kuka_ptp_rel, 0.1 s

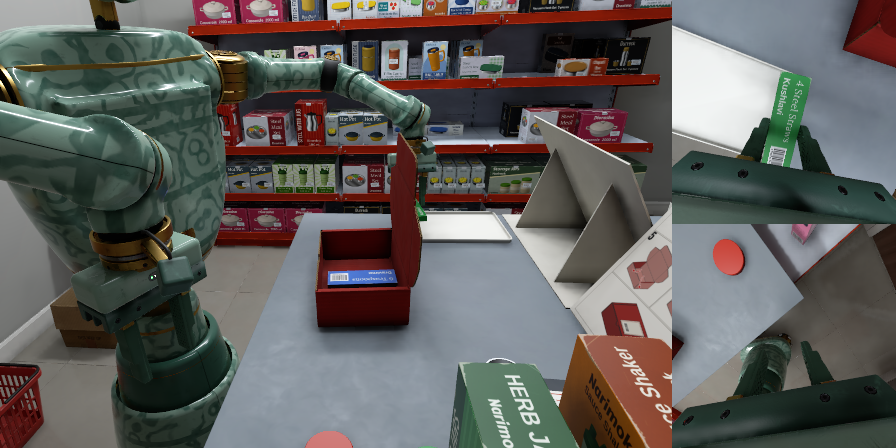R joints 120 45 -127 106 -100 80 -152, 468 -246 996, 0 0 -100, 4 -100 0, 46. L joints 87 82 -98 97 115 -74 -19, 432 464 924, 14 -17 -98, -79 -61 -1, 39. Torso joints 349. Base. Camera 826 -420 1301, -53 74 -41, 82 57 -3

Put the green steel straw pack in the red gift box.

R: PTP_REL {A1 0.06, A2 0.08, A3 -0.01, A4 0.13, A5 -0.04, A6 0.00, A7 0.06}
L: PTP_REL {A1 0.45, A2 2.07, A3 0.39, A4 4.18, A5 -1.70, A6 -0.50, A7 6.94}
L: GRIP(33.8)
